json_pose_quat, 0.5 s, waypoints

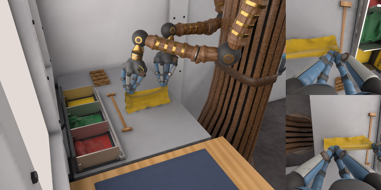R 359 -68 117, 21 28 -94, 72 -69 -5, 0, tips 0 -7 182, 11 1 184, -1 7 181, -15 3 181. L 554 -67 116, 23 1 -97, 69 71 17, 0, tips 0 8 181, 10 0 184, -2 -7 181, -15 -3 181. Base. Camera 866 998 794, -28 -79 -54, -94 35 -2
{"right": {"position": [0.359, -0.068, 0.117], "rotation": [0.092, -0.907, -0.382, -0.152], "gripper": 0.000, "thumb": [0.000, -0.007, 0.182], "index": [0.011, 0.001, 0.184], "middle": [-0.001, 0.007, 0.181], "ring": [-0.015, 0.003, 0.181]}, "left": {"position": [0.554, -0.067, 0.116], "rotation": [0.107, 0.379, 0.918, 0.048], "gripper": 0.000, "thumb": [0.000, 0.008, 0.181], "index": [0.010, 0.000, 0.184], "middle": [-0.002, -0.007, 0.181], "ring": [-0.015, -0.003, 0.181]}, "base": [0.000, 0.000, 0.000]}

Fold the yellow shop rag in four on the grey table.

{"right": {"position": [0.358, -0.165, 0.049], "rotation": [0.152, -0.899, -0.378, -0.160], "thumb": [0.000, 0.010, 0.173], "index": [-0.015, 0.000, 0.170], "middle": [0.000, -0.012, 0.170], "ring": [0.005, 0.000, 0.169]}, "left": {"position": [0.556, -0.163, 0.049], "rotation": [0.050, 0.381, 0.919, 0.093], "thumb": [0.000, -0.010, 0.171], "index": [-0.018, 0.000, 0.168], "middle": [0.000, 0.015, 0.167], "ring": [0.008, 0.000, 0.167]}}
